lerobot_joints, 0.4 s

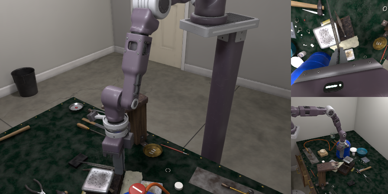R joints -22 91 3 69 -8 21 73, 543 142 135, 0 0 -100, -69 -73 0, 7. Camera 737 655 708, -42 -75 -50, -87 50 -1
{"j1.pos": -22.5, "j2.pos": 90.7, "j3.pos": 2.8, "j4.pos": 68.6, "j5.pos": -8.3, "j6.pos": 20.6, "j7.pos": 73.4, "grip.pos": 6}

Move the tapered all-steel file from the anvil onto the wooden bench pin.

{"j1.pos": -21.7, "j2.pos": 88.5, "j3.pos": 4.1, "j4.pos": 71.6, "j5.pos": -12.2, "j6.pos": 20.2, "j7.pos": 76.5, "grip.pos": 0}
